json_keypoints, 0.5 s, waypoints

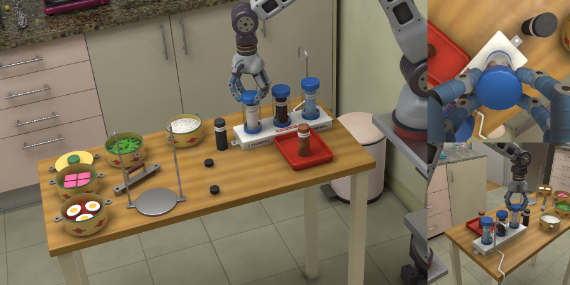R 804 -141 1008, 0 0 -100, 71 -70 0, 39, tips 19 -27 145, 18 28 146, -18 27 146, -18 -27 146. Camera 1319 1484 2006, -19 -81 -56, -95 29 -10
{"arm": {"points": [804.4, -140.9, 1128.0, 783.4, -119.9, 1008.1, 825.4, -161.1, 1008.0], "thumb": [19.1, -26.9, 145.4], "index": [18.4, 27.9, 145.6], "middle": [-18.4, 27.3, 145.7], "ring": [-18.4, -27.3, 145.6]}}

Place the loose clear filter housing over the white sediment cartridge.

{"arm": {"points": [803.4, -140.0, 1125.9, 795.2, -119.9, 1006.0, 812.1, -159.7, 1005.9], "thumb": [18.1, 7.1, 129.4], "index": [19.4, -21.1, 118.5], "middle": [-17.4, -20.7, 118.7], "ring": [-17.4, 20.9, 118.6]}}
